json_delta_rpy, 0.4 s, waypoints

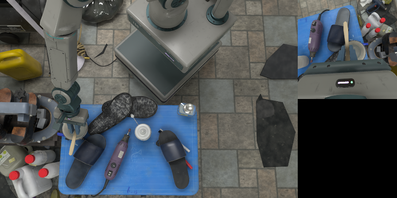R 646 82 130, 44 31 -84, 58 -82 0, 13. Camera 475 314 1075, -13 -12 -98, -71 70 0

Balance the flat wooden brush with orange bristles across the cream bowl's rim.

{"arm": {"position": {"x": 1.0, "y": -30.9, "z": -18.8}, "rotation": {"roll": 0.0, "pitch": 0.1, "yaw": -6.5}, "grip": 0.00}}
